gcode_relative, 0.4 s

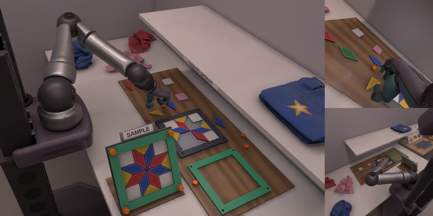R 464 48 51, -1 1 -100, 100 9 -1, 23, tips 17 20 106, 17 73 108, 7 43 74, -10 40 66, -22 39 59. Base. Camera -6 -810 851, 38 67 -64, 89 -45 7

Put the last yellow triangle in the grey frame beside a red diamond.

G91 G1 X-0.6 Y0.4 Z0.1 A-0.2 B0.1 C-29.8 S23.3
